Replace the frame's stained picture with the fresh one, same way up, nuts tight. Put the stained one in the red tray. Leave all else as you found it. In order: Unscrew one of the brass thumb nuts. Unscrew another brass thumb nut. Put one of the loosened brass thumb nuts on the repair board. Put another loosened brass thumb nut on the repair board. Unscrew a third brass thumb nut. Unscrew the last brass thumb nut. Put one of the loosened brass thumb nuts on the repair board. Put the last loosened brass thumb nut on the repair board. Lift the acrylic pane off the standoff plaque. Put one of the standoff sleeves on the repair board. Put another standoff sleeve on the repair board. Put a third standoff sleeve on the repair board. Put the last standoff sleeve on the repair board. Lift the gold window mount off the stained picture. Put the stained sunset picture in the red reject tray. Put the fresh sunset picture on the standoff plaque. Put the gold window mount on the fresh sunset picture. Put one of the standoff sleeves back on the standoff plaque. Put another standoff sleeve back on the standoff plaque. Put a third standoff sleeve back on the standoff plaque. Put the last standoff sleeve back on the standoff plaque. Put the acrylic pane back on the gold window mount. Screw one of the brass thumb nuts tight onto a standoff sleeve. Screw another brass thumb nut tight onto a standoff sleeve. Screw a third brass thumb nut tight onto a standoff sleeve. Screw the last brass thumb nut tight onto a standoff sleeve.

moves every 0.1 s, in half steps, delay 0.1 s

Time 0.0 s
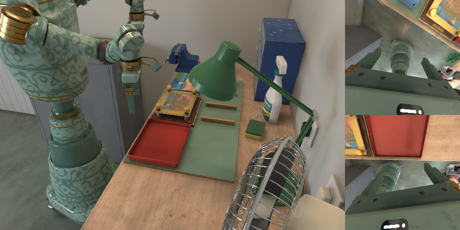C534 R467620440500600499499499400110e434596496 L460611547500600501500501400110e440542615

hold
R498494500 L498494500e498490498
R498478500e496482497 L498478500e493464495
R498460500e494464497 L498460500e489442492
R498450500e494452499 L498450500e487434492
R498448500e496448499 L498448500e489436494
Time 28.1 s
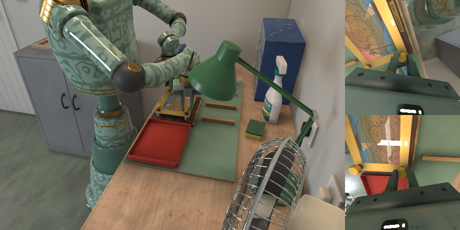C534 R514650474500600500599500512024e468586417 L494651523500600500428500570023e504592595

R498500498502378498500 L498500500502378502500
R500500498502380498500 L498500500502380502500e494508499
R500500498500380498500 L498500500500380502500
R500500498503380496500 L498500500500378502500
R500500498503378496500 L498500500500378502500
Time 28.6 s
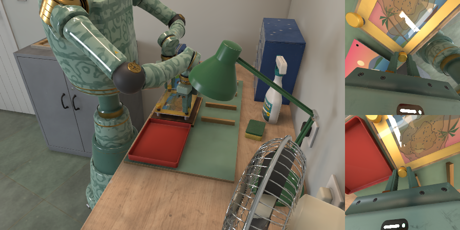C534 R514650474499600499522501598024e468587418 L494650523500600500410500456023e503594595

R502500498502378498500 L498500500500380502500e494506501
R502500498502380498500 L498500500500380502500
R502500498502380498500 L498500500500378502500
R502500500504380499500 L498500500500380502500
R502500500504388499500 L498500500498388502500e493508503
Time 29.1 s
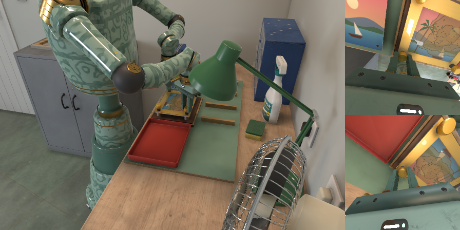C534 R514650474500600499429501570024e468587418 L494650523501600500490501400023e502594595

R502500500502428498500 L500500498498428502500
hold
R500500500500496500500
hold
R500500500500508500510 L500500498500508500510
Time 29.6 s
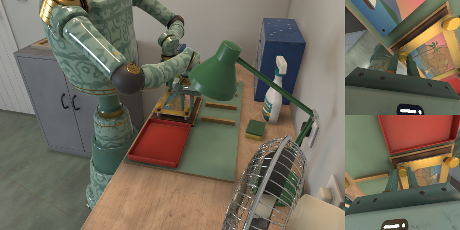C534 R514650474500600500403500523024e468588418 L494650523500600500543500409023e502595595

R500500500500550500508 L498500498500550500500
R500500500500594500500 L498500500498594500500
R500498500500616502500 L500498500498616500500
R500498500498622502500 L500498500500620498500
R500500498498622502500e498502502 L498500500500622498500e500500500
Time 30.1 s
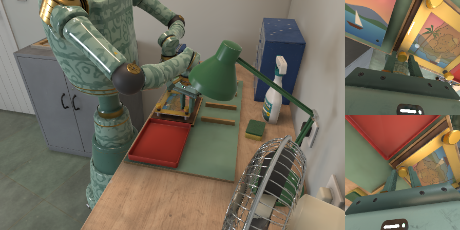C534 R514650473500600500431500572032e468587417 L494650523500600500487500401033e502594595

R498500498498620502500 L498500500500622500500
R498498500498620502500 L498500502500620500500
R498498502498620500500 L498500502500620500500
R498500502498620500500 L500498502500620498500
R498500500500622502500 L500498500500620498500e500498500
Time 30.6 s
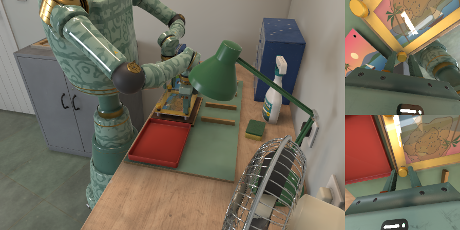C534 R514650473500600500545500589032e468586417 L493651523500600500402500480033e504593595

R500498500500622502500 L500500500500622500500
R500498500498620502500 L498500502500622500500
R498500502498620502500e500504502 L500500502500620498500
R498500502498622502500 L500500500500620498500
R498500502498620502500 L500498500500620500500
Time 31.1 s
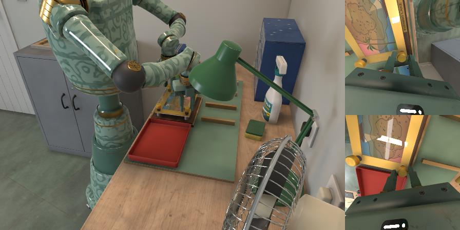C534 R513650473500600500600500497032e468586417 L494651523500600500439500579033e504592595

R500498500498620500500 L500498500500620500500e502498502
R500500500500620500500 L500500502498622500500
R500500502500620502500 L500500502498620500500
R500498502500622502500 L500498500500622498500
R500498500498620502500 L500500500500620498500
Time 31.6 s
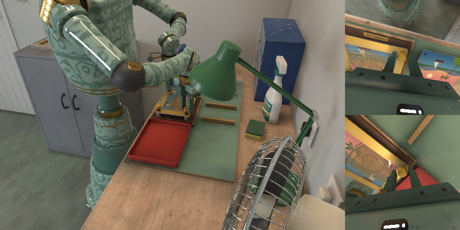C534 R514650474500600500541500409032e469585417 L494650523500600500545500589033e505590595

R500500498498620502500e500502500 L500500498500620500500e500500500
R500500500500620502500 L500498500500620500500
R500500502500620502500 L500498500498620500500
R500498500498604500481 L500500500498604498480
R500498500500522500500 L500500500500522500500
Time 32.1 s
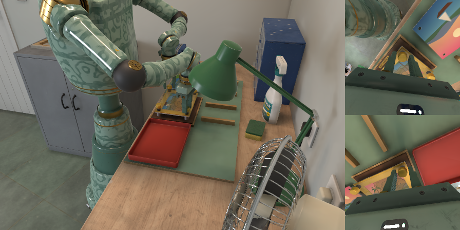C534 R514650474500600500445500416032e469585417 L494650523500600500600500510033e506590595

R500498500502432498500 L500500500500432500500
R500498500502388498500 L500498500500388500500
R500498500500380498500 L500500500500378502500e493508503
R498498500502378498500 L498500500500378502500
R498498500502378498500 L498498502500380500500
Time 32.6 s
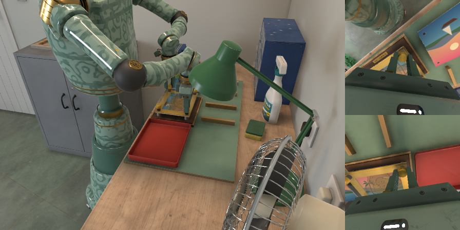C534 R514650474500600499490499401023e469585417 L494650523500600500584500555024e506590595

R498498500502380498500 L498498502500380502500
R498498500502380498500 L498498502500380502500e493508503
R498498500504380499500 L498500502500380502500
R498498500504380499500 L498500500500380502500
R498498500502380498500 L498500500500378502500
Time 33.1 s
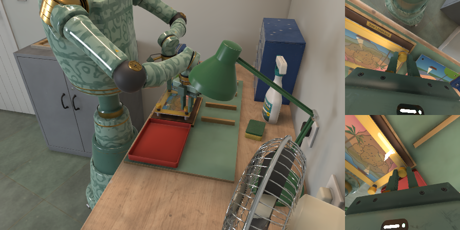C534 R514650474500600499585500448023e469585417 L494650523500600500487500599024e505592595

R498498498502380500500 L498500500500380500500e494506499
R498498498502378500500 L498500500502378502500
R498498498502380498500 L498500500500378502500
R500498498502380498500 L498500500500380502500
R500498498502378498500 L498500500500380502500e494508499
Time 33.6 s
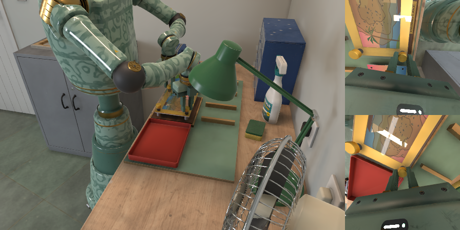C534 R514650474500600500578500563023e468586418 L494650523500600500402500521024e504593595

R500498498503380496500 L498500500500380502500
R500498498503378496500 L498500500500378502500
R500498498503378496500 L498500498500378502500
R500498498502380498500 L498498498500380502500e494506501
R500498498502380498500 L498500498500380502500
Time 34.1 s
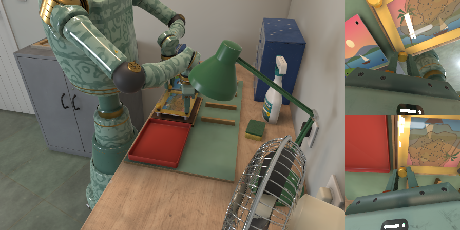C534 R514650474500600499477501597023e468586418 L494650523501600500439501421024e503594595

R502498498504380499500 L500500498498380502500
R502498498504378499500 L500500500498378502500
R502498500504388499500 L500500500498386502500
R500498500502428500500 L500500500500428500500
L500500498500474500500
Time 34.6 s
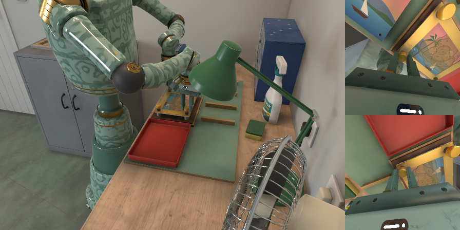C534 R514650474500600500404500528023e468587418 L494650523500600500538500408024e502594595

hold
hold
R500498498500550500510e498506500 L500500498498550500510e498504502
R500498498500600500500 L500500498498600500509
R498500500500620502500 L498500500500622498500
